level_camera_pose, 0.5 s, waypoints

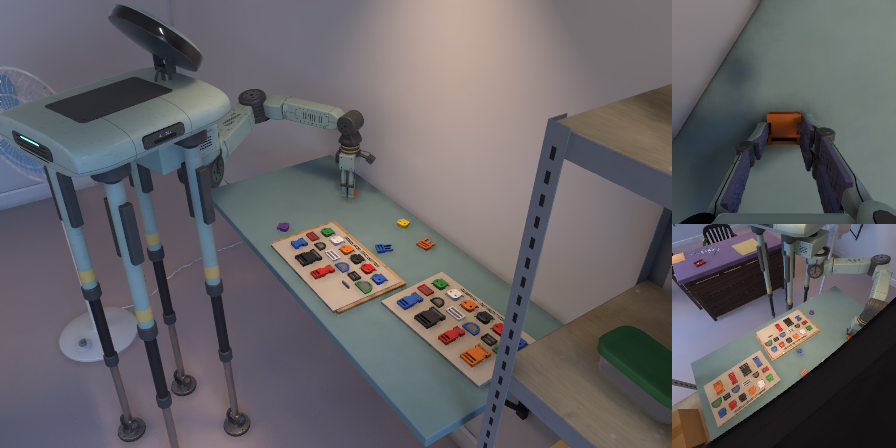R 50 1023 1754, 0 100 0, -31 0 -95, 39. Base. Camera 1042, 0 55 83, 100 0 0
R513756688500600500469500405039 B500500500

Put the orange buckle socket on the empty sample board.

R512752688500600500469500405000
